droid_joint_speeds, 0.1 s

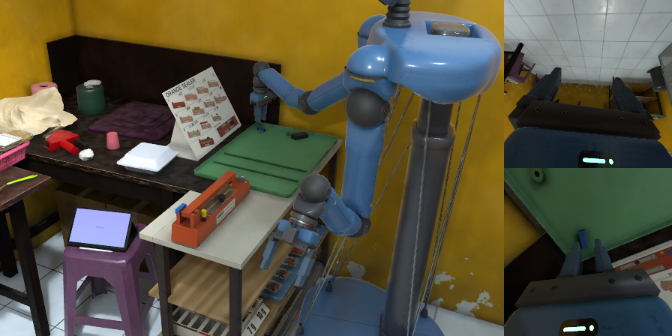R joints 38 47 60 0 -107 -10, 558 -586 68, 0 0 -100, 47 88 0, 26. L joints 66 -7 145 0 -104 0, 227 543 119, 23 52 -82, -91 41 0, 94. Torso joints 541. Base. Camera 51 1581 932, 22 -87 -45, -97 -25 2

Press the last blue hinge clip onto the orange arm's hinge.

[0.02, 0.00, -0.14, 0.00, 0.15, -0.02, 0.72, 0.00, 0.00, 0.00, 0.00, 0.00, 0.00, 0.00, -0.001, 0.000, 0.000, 0.00]
